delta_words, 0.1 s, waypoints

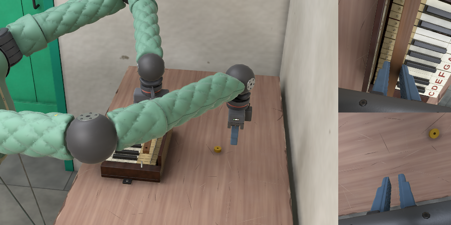R 206 881 1260, 0 100 0, 14 0 99, 15. L -52 907 1387, 0 100 1, -100 0 10, 18. Base. Camera 1024, 0 53 85, 100 -1 0

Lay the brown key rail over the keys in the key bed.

R away 1 tipaway 0 L left 10 down 13 near 14 tipnear 1 cw 3 close 7 B500500500
